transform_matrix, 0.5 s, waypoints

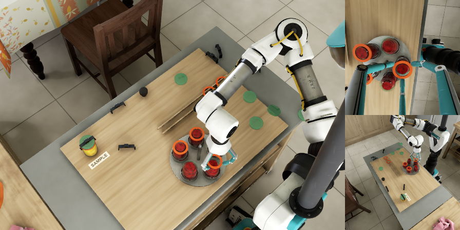R 334 -10 121, 0 -1 -100, -90 44 0, 57, tips 0 -35 200, 30 18 200, -30 17 199. Base. Camera 31 465 1461, 36 -32 -88, -67 -75 0
matrix: -0.438 -0.899 -0.002 0.334 -0.899 0.438 -0.008 -0.010 0.008 -0.002 -1.000 0.121; gripper: 0.057; thumb: 0.000 -0.035 0.200; index: 0.030 0.018 0.200; middle: -0.030 0.017 0.199
base: 0.000 0.000 0.000

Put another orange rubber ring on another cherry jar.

matrix: -0.436 -0.900 -0.002 0.334 -0.900 0.436 0.001 -0.005 0.000 0.002 -1.000 0.116; gripper: 0.056; thumb: 0.000 -0.035 0.199; index: 0.031 0.018 0.200
